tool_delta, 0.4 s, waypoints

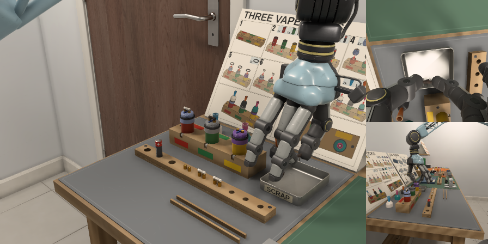R 204 376 676, -7 100 -4, -81 -9 -58, 13, tips 0 -19 176, 30 95 176, 0 18 178, -30 95 176. Camera 448, -1 42 91, 100 3 0

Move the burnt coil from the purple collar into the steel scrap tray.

R502498513501501495487t500506498i500499500m500491497r500500500
